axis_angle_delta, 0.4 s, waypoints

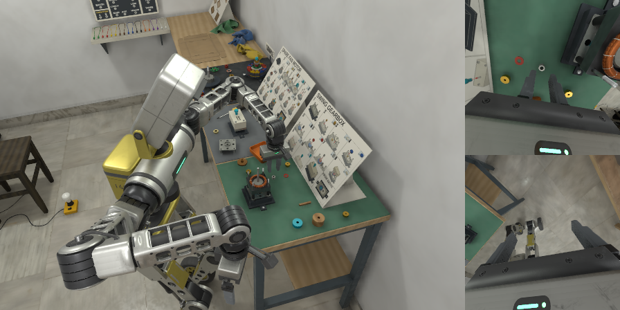R 380 -309 292, 0 0 -100, 0 -100 0, 110. L 366 310 63, -1 0 -100, -86 -50 1, 27. Base. Camera 513 -693 1055, -23 71 -67, 96 26 -5

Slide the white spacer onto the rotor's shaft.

right position: 0.0 0.0 0.0
left position: 0.2 0.1 -4.5; rotation: 0.30 -0.95 0.08 0.4
